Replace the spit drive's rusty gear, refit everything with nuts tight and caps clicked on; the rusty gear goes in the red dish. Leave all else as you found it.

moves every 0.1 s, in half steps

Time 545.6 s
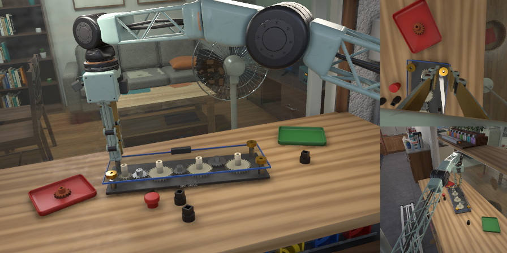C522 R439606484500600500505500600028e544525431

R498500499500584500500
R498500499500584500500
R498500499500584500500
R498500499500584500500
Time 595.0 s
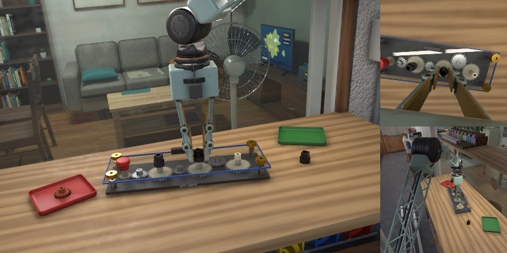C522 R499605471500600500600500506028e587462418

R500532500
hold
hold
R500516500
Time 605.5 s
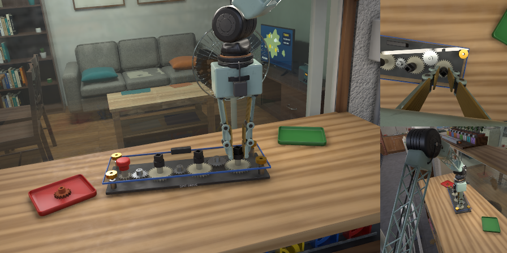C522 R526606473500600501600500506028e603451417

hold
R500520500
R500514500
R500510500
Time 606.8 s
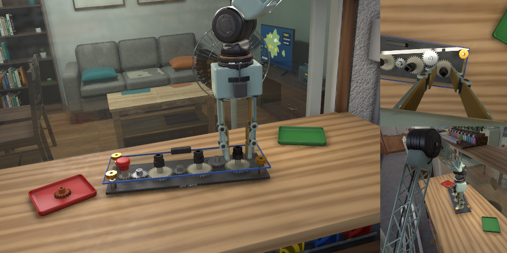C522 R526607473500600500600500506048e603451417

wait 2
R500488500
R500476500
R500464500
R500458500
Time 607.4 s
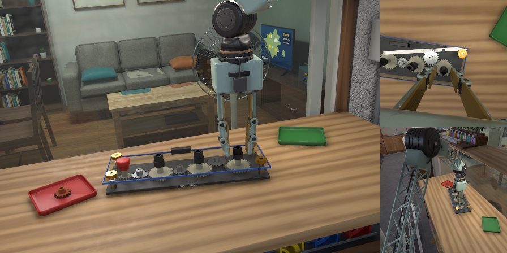C522 R526602473500600500600500506048e605449416

R500446500
R501436498
R504426488498500499500
R506418477
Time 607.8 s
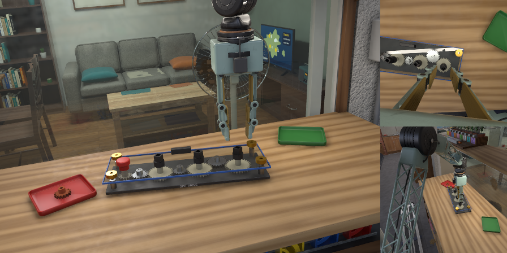C522 R526589472500600500600500506048e610445412

R510430461
R512454450
R510478454
R507490466
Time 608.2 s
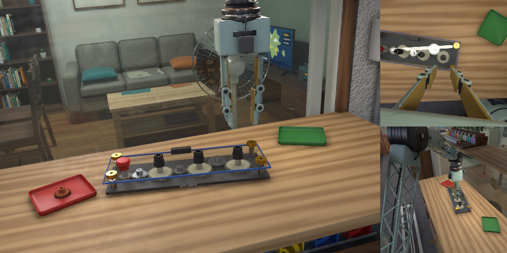C522 R529578463499600501600500506048e617439404

R505498482
hold
hold
hold
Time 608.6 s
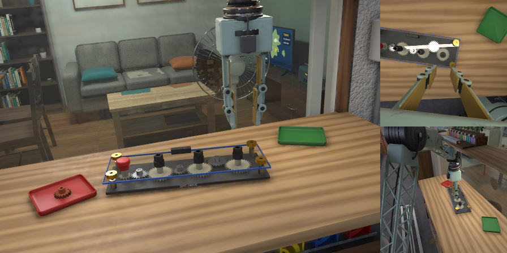C522 R529578461500600500600500506048e617439403

hold
hold
hold
hold
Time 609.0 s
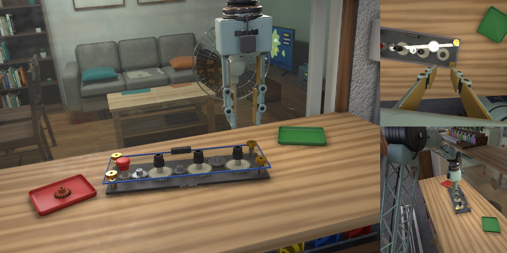C522 R529578461500600500600500506048e617439403

hold
hold
hold
hold
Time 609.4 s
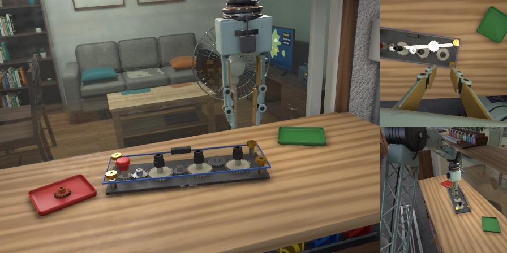C522 R529578461500600500600500506048e617439403

done
